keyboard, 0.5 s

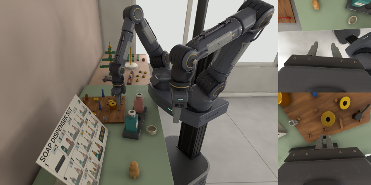R -125 592 894, 0 100 0, 26 1 96, 10. L 136 391 503, 0 100 0, 11 0 99, 46. Base. Camera 672, 0 50 86, 100 0 0

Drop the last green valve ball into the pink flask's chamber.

R> d68 r81 s8 q1 x3
